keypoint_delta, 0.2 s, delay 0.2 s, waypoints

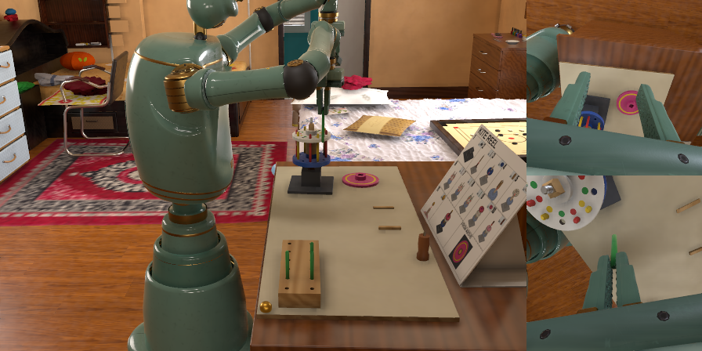R 164 442 1705, 0 100 -2, 95 0 -32, 7. L 217 356 2110, 1 100 0, 98 -1 -18, 52. Base. Camera 730, -1 35 94, 100 3 0

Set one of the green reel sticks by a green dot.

R510484561506500500494500504 L501500500499501500499500501 B500501500
